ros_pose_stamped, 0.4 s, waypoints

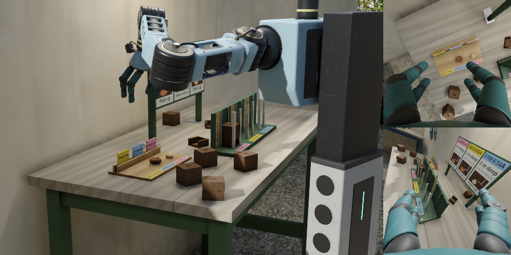R 467 -397 236, 17 94 -30, 92 -4 39, 112, tips 19 -66 131, 19 66 131, -19 66 131, -19 -66 131. L 352 373 237, 26 0 -97, 0 -100 0, 69, tips 19 43 132, 19 -43 131, -19 -43 131, -19 43 131. Base. Camera -853 1261 498, 72 -65 -24, -67 -74 0
right_pose: {position: {x: 0.4672, y: -0.3974, z: 0.2363}, orientation: {x: -0.495, y: -0.636, z: -0.523, w: 0.277}}
right_gripper: {position: 0.1117}
right_thumb: {thumb_x: 0.0186, thumb_y: -0.0659, thumb_z: 0.1311}
right_index: {index_x: 0.0186, index_y: 0.0658, index_z: 0.1312}
right_middle: {middle_x: -0.0186, middle_y: 0.0658, middle_z: 0.1312}
right_ring: {ring_x: -0.0186, ring_y: -0.0658, ring_z: 0.1312}
left_pose: {position: {x: 0.3524, y: 0.3725, z: 0.2371}, orientation: {x: -0.992, y: -0.002, z: -0.129, w: 0.001}}
left_gripper: {position: 0.0693}
left_thumb: {thumb_x: 0.0190, thumb_y: 0.0428, thumb_z: 0.1318}
left_index: {index_x: 0.0186, index_y: -0.0427, index_z: 0.1312}
left_middle: {middle_x: -0.0186, middle_y: -0.0428, middle_z: 0.1315}
left_ring: {ring_x: -0.0186, ring_y: 0.0428, ring_z: 0.1315}
base: {forward: 0.0000, left: 0.0000, turn_left: 0.000}

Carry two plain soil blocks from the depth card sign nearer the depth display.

right_pose: {position: {x: 0.4678, y: -0.3991, z: 0.2353}, orientation: {x: -0.495, y: -0.635, z: -0.524, w: 0.278}}
right_thumb: {thumb_x: 0.0186, thumb_y: -0.0658, thumb_z: 0.1312}
right_index: {index_x: 0.0186, index_y: 0.0657, index_z: 0.1312}
right_middle: {middle_x: -0.0186, middle_y: 0.0657, middle_z: 0.1312}
right_ring: {ring_x: -0.0186, ring_y: -0.0657, ring_z: 0.1312}
left_pose: {position: {x: 0.3531, y: 0.3708, z: 0.2375}, orientation: {x: -0.992, y: -0.002, z: -0.129, w: 0.002}}
left_gripper: {position: 0.0699}
left_thumb: {thumb_x: 0.0189, thumb_y: 0.0429, thumb_z: 0.1318}
left_index: {index_x: 0.0186, index_y: -0.0432, index_z: 0.1312}
left_middle: {middle_x: -0.0186, middle_y: -0.0425, middle_z: 0.1315}
left_ring: {ring_x: -0.0186, ring_y: 0.0425, ring_z: 0.1315}
base: {forward: 0.0078, left: -0.0555, turn_left: 0.082}
